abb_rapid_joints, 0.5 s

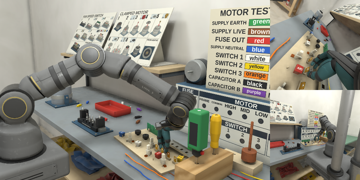R joints 19 56 -34 72 63 84 -132, 479 -217 31, 0 0 -100, 39 92 0, 18, tips 13 24 105, 20 55 106, 6 54 106. Torso joints 502. Base. Camera -135 -810 442, 61 76 -23, 78 -63 0
MoveAbsJ [18.8,56.5,-33.9,71.7,62.7,84.4,-132.4], vmax, fine, tool0;
g_MoveTo 18.1;
Set_thumb [12.7,23.8,104.8];
Set_index [20.2,54.7,105.5];
Set_middle [5.9,54.3,105.7];
Set_torso [501.8];
Set_base [0.0,0.0,0.0];

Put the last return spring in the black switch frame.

MoveAbsJ [19.0,57.0,-33.6,71.9,62.9,83.9,-132.8], vmax, fine, tool0;
g_MoveTo 15.8;
Set_thumb [12.8,26.2,104.8];
Set_index [20.2,52.7,105.5];
Set_middle [5.4,52.3,105.6];
Set_base [0.0,0.2,0.0];
